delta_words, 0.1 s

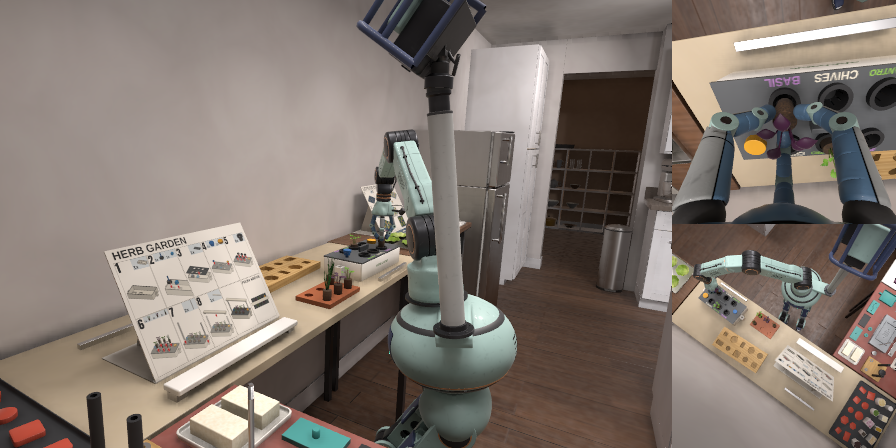R 202 390 1736, 1 100 -1, -93 1 -37, 25, tips 0 -19 147, 18 11 146, -18 10 146. Base. Camera 517, 1 19 98, 100 -3 0

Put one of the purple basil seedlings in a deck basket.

R right 1 down 25 tipaway 0 close 15t500505498i495497498m505498498 B500500500
